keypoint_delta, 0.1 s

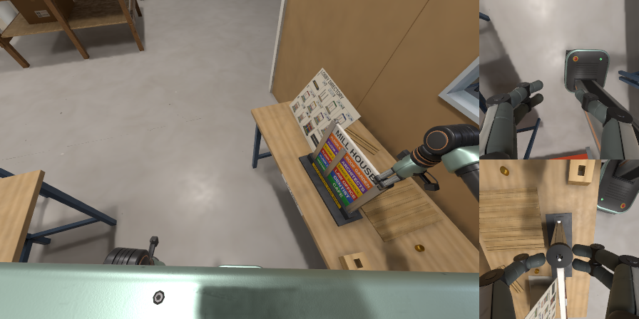R 501 584 290, 0 100 0, -96 0 -29, 36, tips 0 -27 129, 12 26 131, -12 26 131. L -251 702 35, -3 100 0, 100 3 -6, 49, tips 0 34 146, 12 -32 146, -12 -32 146. Base. Camera 902, 0 83 55, 100 0 0

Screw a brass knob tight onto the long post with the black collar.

R500491501496500498504500501t500500500i500500500m500500500 L500500500505500499496500500t500500500i500500500m500500500 B500500500
